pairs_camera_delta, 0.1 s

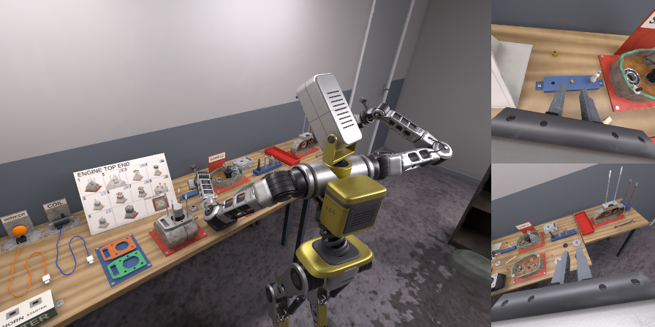R 512 -201 1364, -48 17 86, 83 -23 51, 14. L -276 132 1459, -33 29 90, 91 -17 39, 26. Base. Camera 893, 4 -88 -47

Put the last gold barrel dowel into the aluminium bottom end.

R: position x=+0 y=+0 z=+0 | L: position x=-8 y=+10 z=+22 rotation rx=+0.0 ry=-0.2 rz=-0.2 | base forward=+0 left=+0 turn_left=+0.0
